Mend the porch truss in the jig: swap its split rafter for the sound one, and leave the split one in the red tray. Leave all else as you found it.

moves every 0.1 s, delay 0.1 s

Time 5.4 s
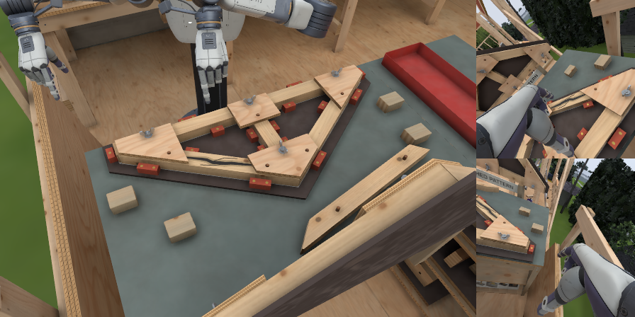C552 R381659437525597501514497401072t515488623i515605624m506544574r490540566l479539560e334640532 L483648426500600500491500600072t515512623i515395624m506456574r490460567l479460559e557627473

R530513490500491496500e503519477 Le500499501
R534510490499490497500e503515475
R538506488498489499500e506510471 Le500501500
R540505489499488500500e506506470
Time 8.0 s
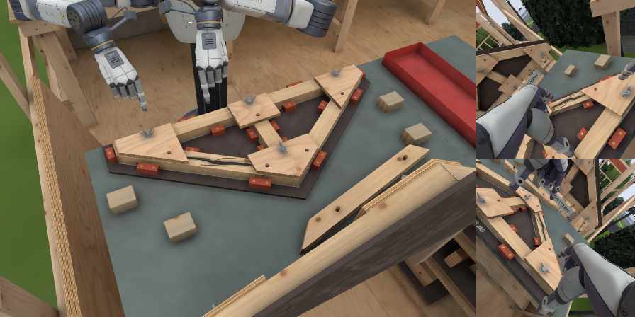C552 R431661429500600500564500423072t515488623i515605624m506544574r490540566l479539560e349630494 L483648426500600500491500600072t515512623i515395624m506456574r490460567l479460559e557626473

R500503500t500512501 L515507497500499500500t500488501
R500505500t500513501i500487500 L526513494t500487501i500513500
R500507500i500491499 L534517493500499500500i500509499
R501509500i500491500 L540519491500498500500i500509500
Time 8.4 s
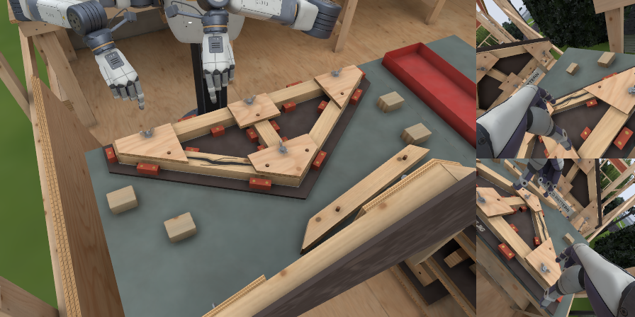C552 R430663429500600500564500423048t515502627i515587625m506544574r490540566l479539560e349631495 L490652424500600500490500600049t515498627i515413625m506456574r490460567l479460559e565631475

R501510500t500503498i500495500 L540520491500498500500t500497498i500505500
R500513500t500507499i500497500 L541521491500498500500t500493499i500503500
R499514500t500510500 L541520491500498500500t500490500
R500514500t500503500i500494500 L541520491500498500500t500497500i500506500r500499499
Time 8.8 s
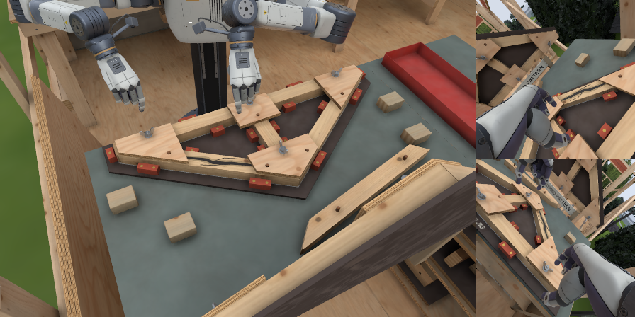C552 R431667429500600500564500423039t515508624i515580625m506544574r490540566l479539560e348632495 L507660421500600500487500599039t515492624i515420625m506456574r490460567l479460559e578638481

R500514500t500512499i501484498m500500497r500500498l500500498 L541520491500498500500t500488499i501516498m500500498r500500497l500500498
R500513500t500502500i500497500m500500499r500500499l500499500 L541521492500498500500t500498500i500503500m500501500r500500499l500501500e526510520
R500511500t500501500i500506500m500500501r500500501l500500501 L540520492t500499500i500494500m500500501r500500501
R500509501m500500502r500500501l500500501 L539519492500498500500
